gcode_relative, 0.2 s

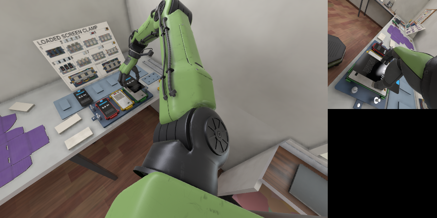R 446 -505 99, 1 2 -100, 43 90 2, 68, tips 15 5 125, 23 88 125, 6 89 125, -10 43 56. Base. Head -68 53. Camera 73 -69 558, 23 -56 -79, -93 -37 0

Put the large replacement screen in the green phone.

G91 G1 X4.6 Y-1.3 Z-3.6 A0.1 B0.4 C0.0 S53.7
M100 (base) 1.1 0.0 0.0
